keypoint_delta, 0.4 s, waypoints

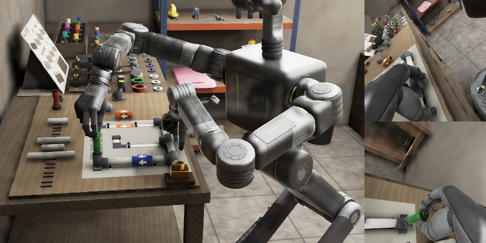R -238 585 1321, -2 100 -3, -31 -4 -95, 17, tips 15 30 124, 25 63 125, 7 62 125, -10 43 56, -22 41 51. L 9 674 1457, 0 100 0, 15 1 -99, 52, tips 14 -13 124, 24 -80 126, 6 -80 125, -10 -40 66, -22 -39 59. Base. Camera 1571, 1 38 92, 100 -2 0

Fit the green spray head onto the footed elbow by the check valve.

R501514500495500486504501514t505526490i496483493m499489495r500500500l500500500 L500500500500500505501500496t500501501i500500500m500500500r500499499l500500500 B500500500
